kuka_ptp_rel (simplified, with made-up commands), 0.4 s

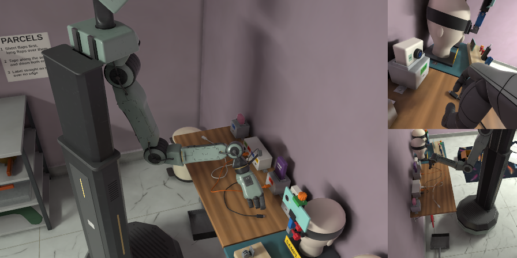R joints 53 10 93 -32 -77 78, 348 -516 45, 24 -19 -95, -59 -81 1, 18, tips 22 31 129, 23 82 131, 8 53 89, -13 48 80. Torso joints 672. Base. Camera -644 -1002 1244, 60 53 -60, 67 -74 2

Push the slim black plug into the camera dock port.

PTP_REL {A1 3.55, A2 -0.19, A3 -1.80, A4 1.44, A5 3.49, A6 -2.10}
GRIP(17.3)
